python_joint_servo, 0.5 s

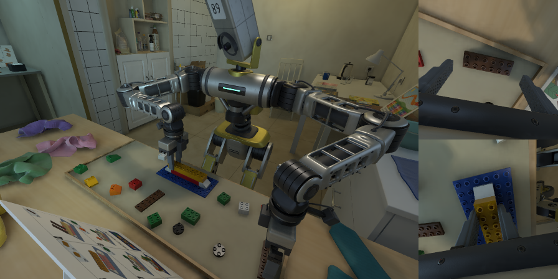R joints 77 35 -85 118 -101 93 -7, 354 -94 51, 0 0 -100, -100 0 0, 30. L joints 91 54 -99 88 -89 82 -49, 489 312 61, 1 0 -100, 99 14 1, 110. Torso joints 313. Base. Camera 802 303 493, -76 -43 -49, -51 86 5
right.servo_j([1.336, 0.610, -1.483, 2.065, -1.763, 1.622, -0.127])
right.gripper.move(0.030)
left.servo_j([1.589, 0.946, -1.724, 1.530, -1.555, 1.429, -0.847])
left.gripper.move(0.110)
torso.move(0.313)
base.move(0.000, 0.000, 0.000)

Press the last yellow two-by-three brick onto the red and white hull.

right.servo_j([1.338, 0.612, -1.483, 2.069, -1.761, 1.622, -0.124])
right.gripper.move(0.001)
left.servo_j([1.519, 0.932, -1.740, 1.509, -1.590, 1.354, -0.847])
torso.move(0.312)
